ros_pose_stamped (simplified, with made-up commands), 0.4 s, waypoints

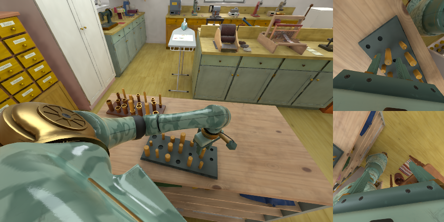R 329 -336 368, 0 1 -100, 0 -100 -1, 110. L 420 157 87, -1 0 -100, -97 24 1, 41. Base. Camera 95 58 613, 50 51 -70, 71 -70 0
right_pose: {position: {x: 0.3291, y: -0.3362, z: 0.3683}, orientation: {x: -1.000, y: 0.000, z: 0.000, w: 0.004}}
right_gripper: {position: 0.1100}
left_pose: {position: {x: 0.4202, y: 0.1572, z: 0.0869}, orientation: {x: 0.615, y: -0.789, z: -0.005, w: 0.004}}
left_gripper: {position: 0.0413}
base: {forward: 0.0000, left: 0.0000, turn_left: 0.000}

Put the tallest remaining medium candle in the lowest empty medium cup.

right_pose: {position: {x: 0.3290, y: -0.3361, z: 0.3683}, orientation: {x: -1.000, y: 0.000, z: 0.000, w: 0.004}}
left_pose: {position: {x: 0.4204, y: 0.1573, z: 0.0903}, orientation: {x: 0.615, y: -0.789, z: -0.005, w: 0.004}}
left_gripper: {position: 0.0000}
base: {forward: 0.0000, left: 0.0002, turn_left: 0.000}
